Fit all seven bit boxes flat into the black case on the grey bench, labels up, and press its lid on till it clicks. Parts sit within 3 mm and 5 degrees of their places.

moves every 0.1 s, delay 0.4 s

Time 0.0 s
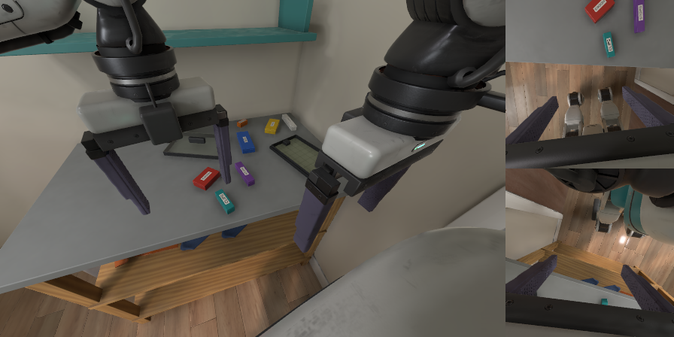C543 R532562285500600500412500453128e604480270 L471560299500600500588500547128e410510258 E472543

hold
B503500506
B510500521
B518501537
B522501545
R498500501 B520501541
L500500499 B513500525
B508500513
R502500498 L502499499 B516500517
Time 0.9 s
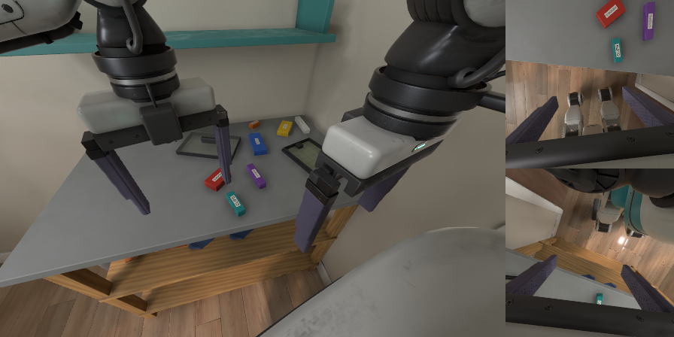C543 R531562285500600500412500453128e605480267 L471560299500600500588500547128e412510258 E472543

R501500500 B531501533
B545502547
R497501503 L496502503 B551502554
B548502552
B539502542
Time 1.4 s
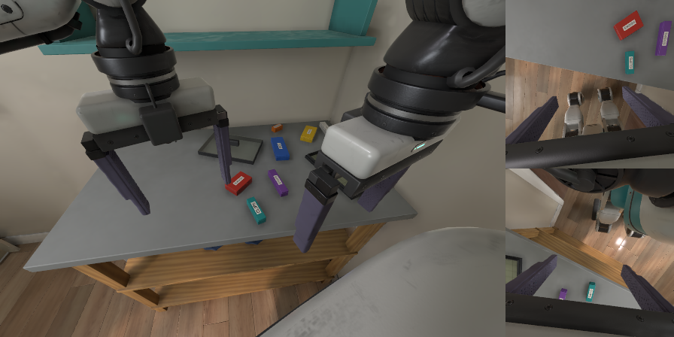C543 R531562285499600501412500453128e604480268 L471560299500600501588500547128e411510259 E472543

B524501525
hold
L503499498
hold
R500500500
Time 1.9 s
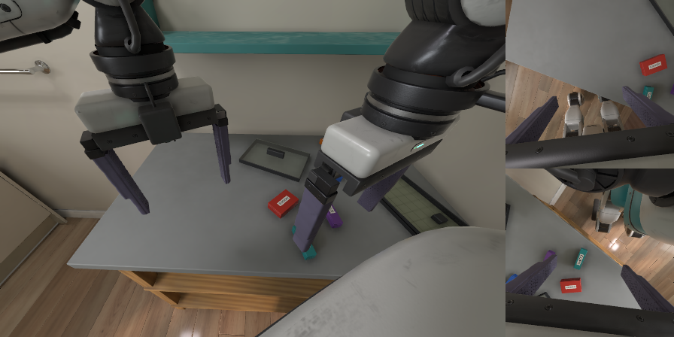C543 R532562285500600500412500453128e605480267 L471560299500600500588500547128e412510257 E472543

hold
hold
hold
E494500
E473500
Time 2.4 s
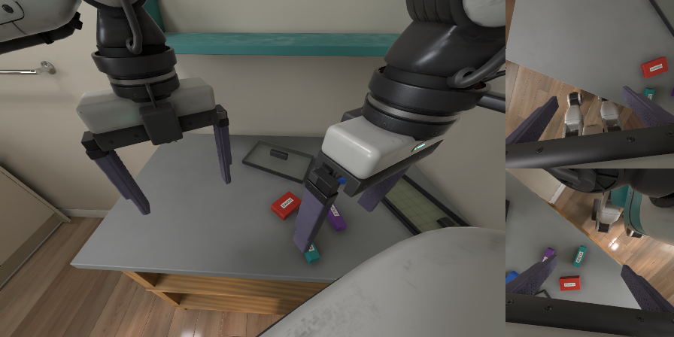C543 R532562285500600500412500453128e604480270 L471560299500600500588500547128e411510258 E472543

E442500
E411500
E395500
E398500
E423500
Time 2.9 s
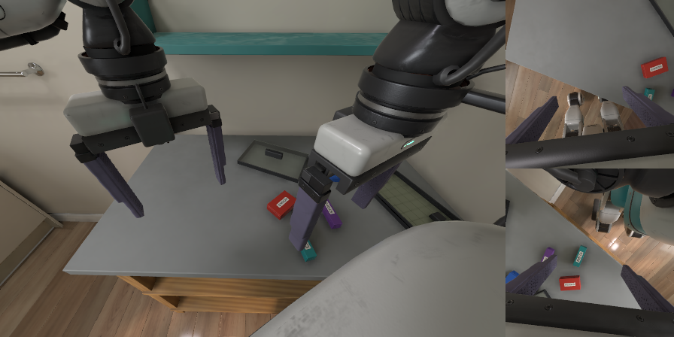C543 R528562287500600500415500448128e601480276 L467560297500600500585500552128e409510253 E468543

hold
hold
hold
hold
hold
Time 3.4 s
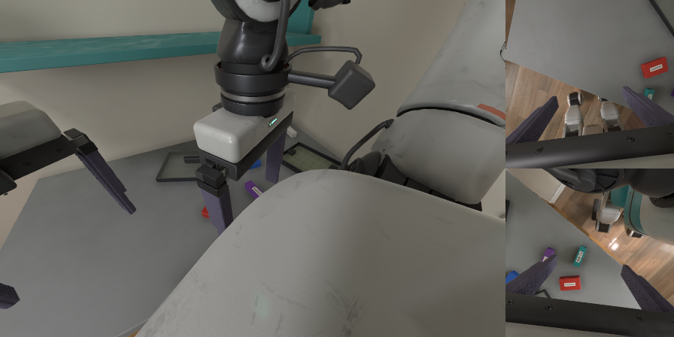C543 R497562294500600500449500414128e567480319 L438560274500600500551500586128e408510207 E440543

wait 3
R500500501500502500500
R499499502499504501500
R499498504499508502500
R499497506499511502500e507507504
R499497508498514502500e508510506
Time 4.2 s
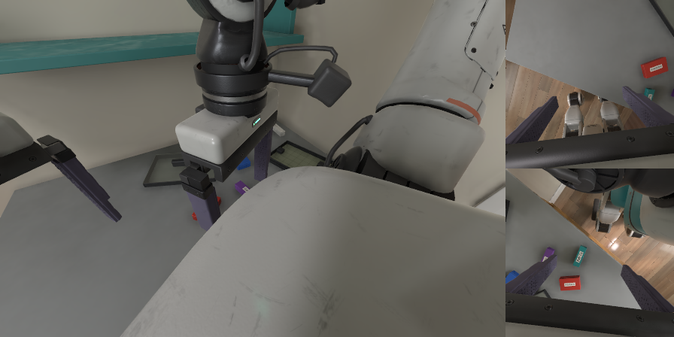C543 R495562294500600500452500412128e563480321 L437560272500600500547500588128e409510204 E438543

R498497509497518503500e510512506
R498497510497521503500e512513506
R498496511496523503500e512515507
R498497513495525503500e513518508
R499498514494527503500e513521508
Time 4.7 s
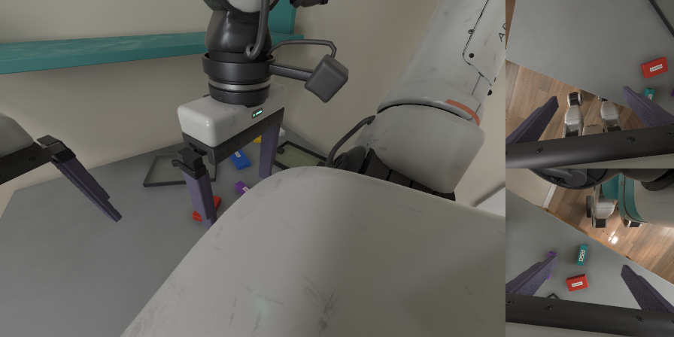C543 R494561297496600497436495423128e566483323 L437560272500600500547500588128e409510204 E438543

R500499514493530502500e513524510
R500500513492531501500e511524511
R499501513491532500500e509525511
R498503513490533499500e507528513
R498505512489533498500e505530514
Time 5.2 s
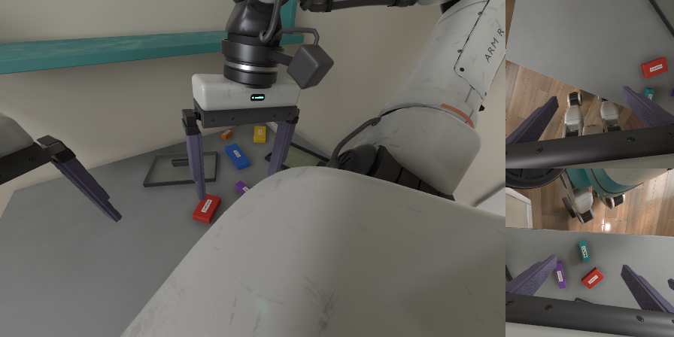C543 R493559303488599491409485462128e574493327 L437560272500600500547500588128e409510204 E438543

R498507511488533497500e502531514
R497509509488533495500e499529514
R496511507488533493500e495529515
R495512506488532492500e491531516
R494513504488531490500e487530517
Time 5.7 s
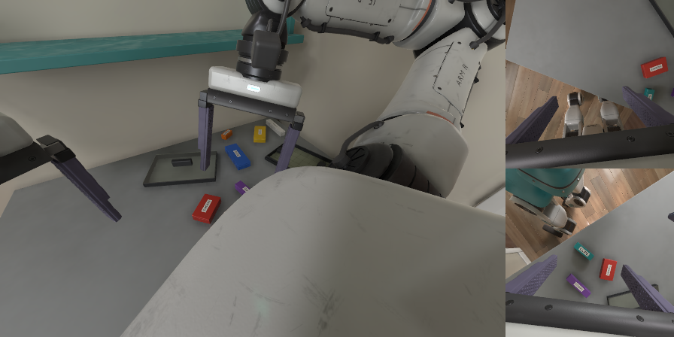C543 R492561310480596481404485525128e578508334 L437560272500600500547500588128e409510204 E438543

R493514503489530489500e484527516
R492515502490529488500e482525515
R491515500492528487500e479522515
R491515499494527485500
R490514498495526485500
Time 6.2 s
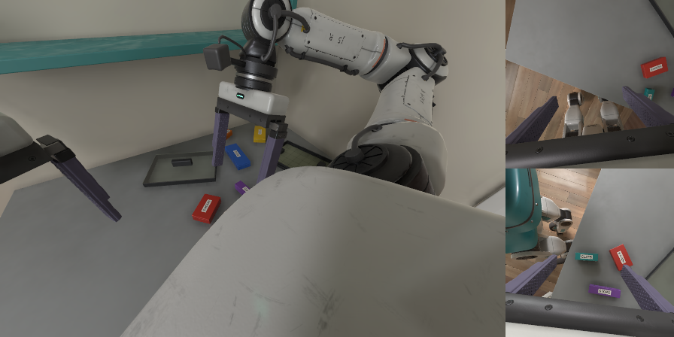C543 R490567314480594471436510576128e575524342 L437560272500600500547500588128e409510204 E438543

R491513498497524485500e474512511 Le500500500
R491513499499523486500e475507510
R491512499501523486500e474504510
R492512499503521486500e473503509
R492509500504520487500e473503507
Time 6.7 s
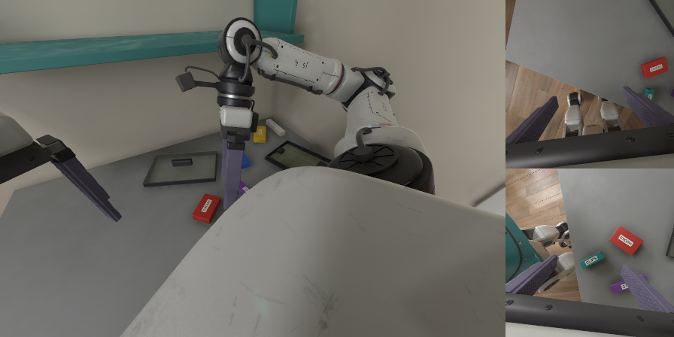C543 R485575313489593466487532594128e563536350 L437560272500600500547500588128e409510204 E438543

R493508500505519489500e476499506
R494508501506517490500e478497504
R495507503507515491500e478498503
R495506503507514492500e481496503
R496505503507513494500e484495502
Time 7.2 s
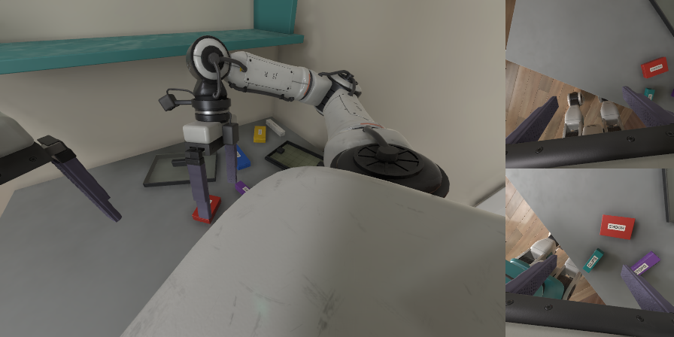C543 R480582313502596473536524590128e546539355 L437560272500600500547500588128e409510204 E438543

R496503503506511495500e487495501 Le500501500
R497502502505509496500e489494500
R498501502504507497500
R499501502504505498500
R499501501502503499500
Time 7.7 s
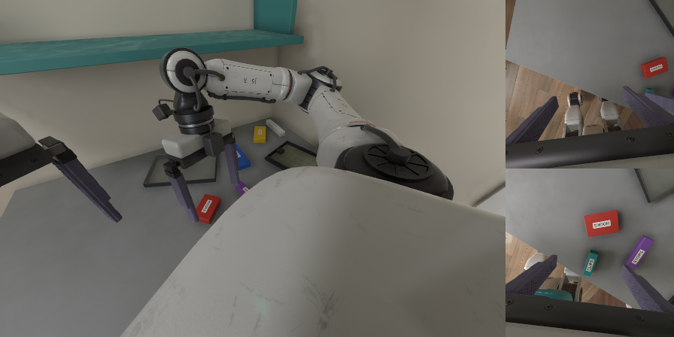C543 R477585314510598483559508581128e538538357 L437561272500600500547500588128e409510204 E438543

R499501500501501499500
hold
R500500500500500500500
hold
hold
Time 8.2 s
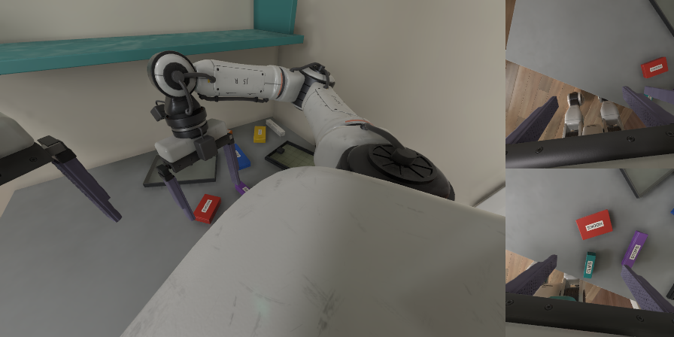C543 R476586315513598488567500574128e533536357 L437561272500600500547500588128e409510204 E438543

hold
R504509498500500500460
R508519495500500500460
R512528492500500500460
R514532491
R512527492500500501460
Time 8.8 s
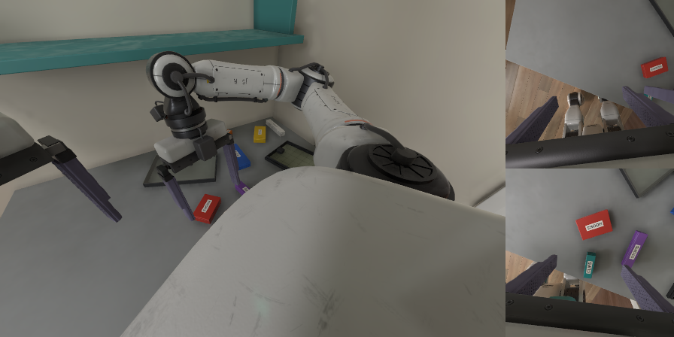C543 R476586315513598488567500574128e533536357 L437561272500600500547500588128e409510204 E438543

R509519494500500501460
R504510497500500500475
hold
hold
R500500500
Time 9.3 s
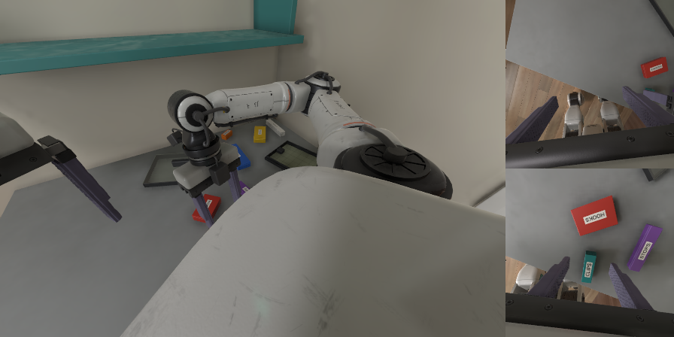C543 R482599311513598489567500574071e539540356 L437561272500600500547500588128e409510204 E438543

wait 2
R501509500500501500500
R501518499
R501518499
R500513500
R500507500
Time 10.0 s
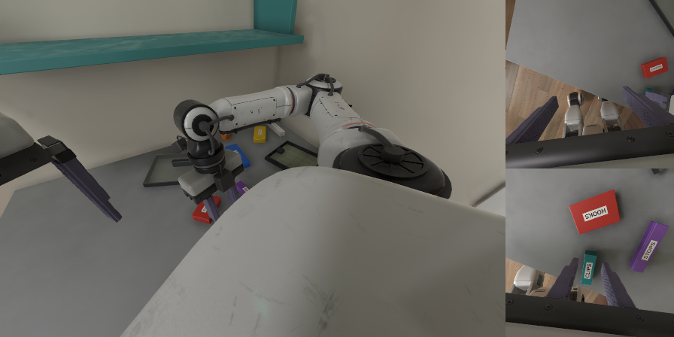C543 R483602311513599489567500574046e539541356 L437561272500600500547500588128e409510204 E438543

hold
hold
R500500500500500500474
hold
hold
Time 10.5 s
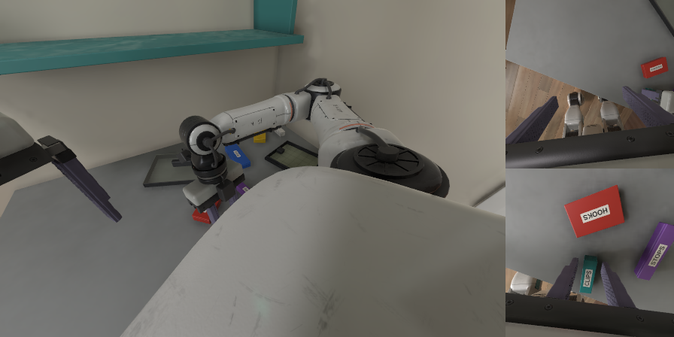C543 R484610310513598488568500574046e540543356 L437561272500600500547500588128e409510204 E438543

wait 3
R500500500500500500494
hold
hold
R500485500
R501473502
R509477510
R519489520
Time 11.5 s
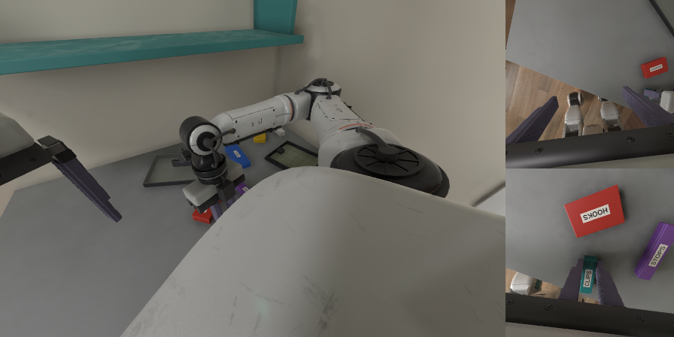C543 R484610310513598488568500574025e540543356 L437561272500600500547500588128e409510204 E438543

R528496530
R535499536
R537500539500500500500
R537500539
R537500539e542494477
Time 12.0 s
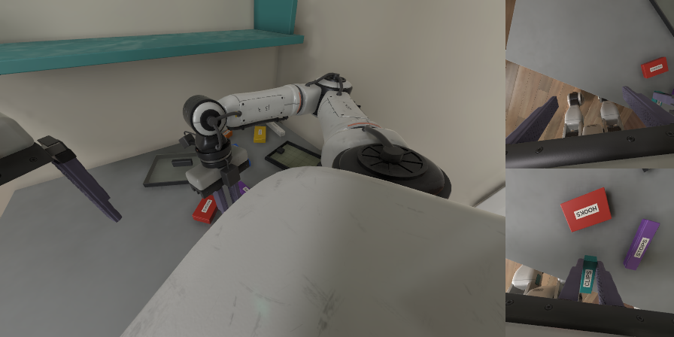C543 R488601315512599488568500574025e547540355 L437561272500600500547500588128e409510204 E438543

R537500540e536497477
R537500540e530498478
R537500539
R537500539
R537500540
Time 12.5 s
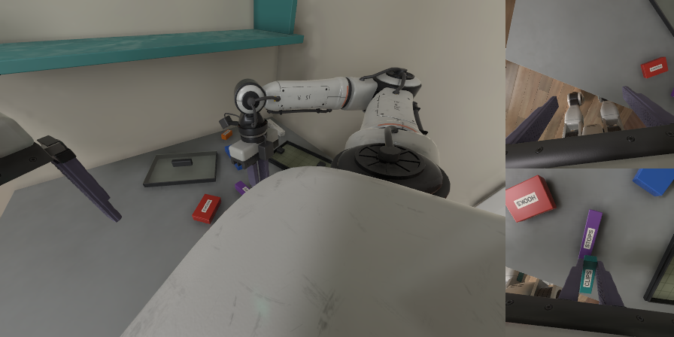C543 R507600335512598488568501573025e574535344 L437560272500600500547500588128e409510204 E438543

R537500540
R537500539501499500500e508500491
R537500539e505501494
R536500539e502501498
R536500540e499499501
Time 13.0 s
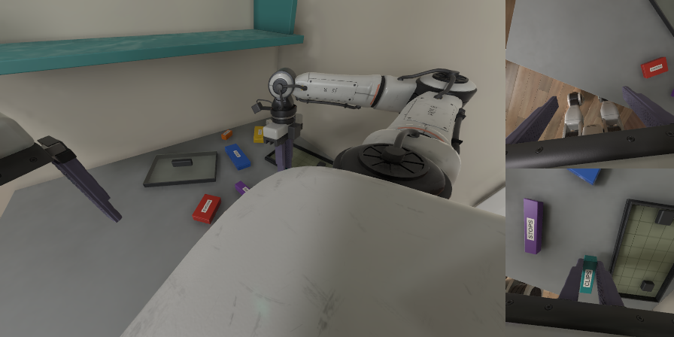C543 R528601357512598487568501573025e587533333 L437561272500600500547500588128e409510204 E438543

R535500538e496500505
R529501531
R520502522
R510502511
R503500504
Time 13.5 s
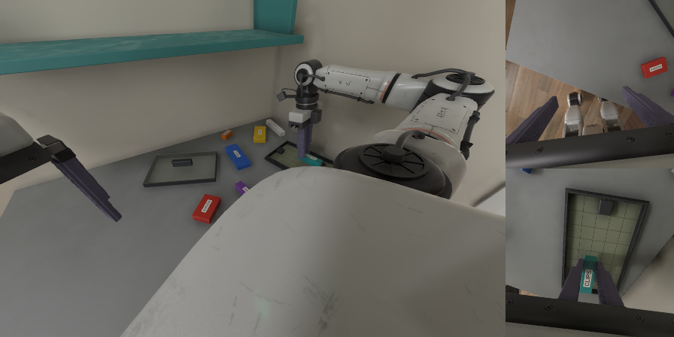C543 R548601378512599488567501574025e590533331 L437560272500600500547500588128e409510204 E438543

hold
hold
R501500500
R503501499
R502502499
